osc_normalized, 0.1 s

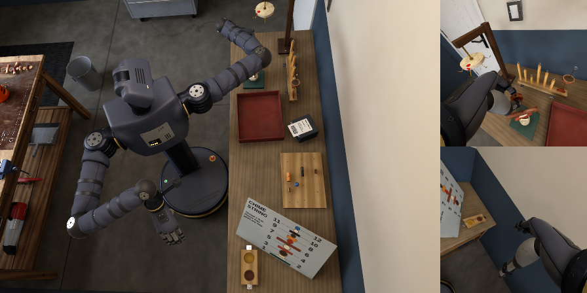R 497 -74 1263, 0 0 -100, 100 0 0, 96, tips 15 -12 123, 21 106 124, 4 106 125, -13 107 122, -28 104 102. L -232 632 1096, 40 14 -91, 32 -95 -1, 0, tips 17 -36 124, 19 -55 126, 7 -45 63, -10 -43 56, -22 -42 51. Camera 783 125 2424, -39 7 -92, 43 90 -12

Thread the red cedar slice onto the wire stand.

[0.000, 0.000, 0.000, 0.000, 0.000, 0.000, -1.00, 0.000, 0.000, 0.000, 0.000, 0.000, 0.000, 0.000, 0.000, 0.000, 0.000, 0.000, 0.000, 0.000, 0.000, 0.000, -0.005, 0.002, -0.048, 0.000, 0.000, 0.000, 1.00, 0.000, 0.000, 0.000, 0.000, 0.000, 0.000, 0.000, 0.000, 0.000, 0.000, 0.000, 0.000, 0.000, 0.000, 0.000]
